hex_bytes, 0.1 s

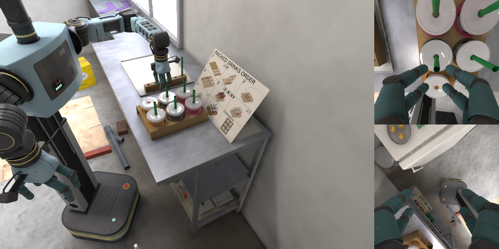R -328 510 284, 0 100 1, -100 0 5, 84, tips 18 -50 132, 19 50 131, -19 50 131, -19 -50 131. L -110 624 908, 0 100 -1, 45 -1 -89, 29, tips 19 23 131, 19 -22 131, -19 -22 130, -19 18 130. Base. Camera 1698, 1 70 71, 100 -1 0

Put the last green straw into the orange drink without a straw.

8008008008008008003FA80080080080080080080080080080080080088476679F800800800B1B80080080080080080080080080080080F802800800800
